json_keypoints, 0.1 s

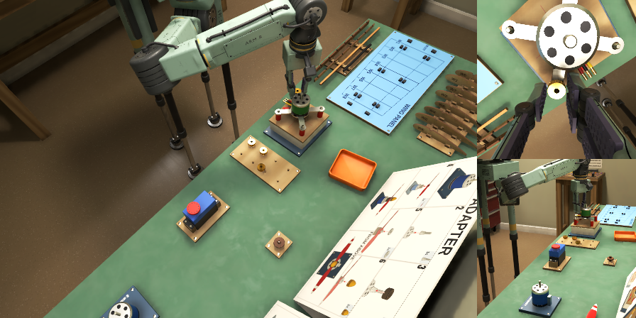R 621 90 966, 0 0 -100, -41 -91 0, 25. Camera 1095 -364 1648, -47 24 -85, 56 83 -8
{"arm": {"points": [621.0, 89.9, 1085.8, 629.7, 110.5, 965.9, 611.3, 70.0, 965.8]}}

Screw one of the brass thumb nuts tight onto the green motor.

{"arm": {"points": [621.1, 90.0, 1085.8, 621.7, 100.1, 965.8, 619.4, 80.3, 965.8]}}
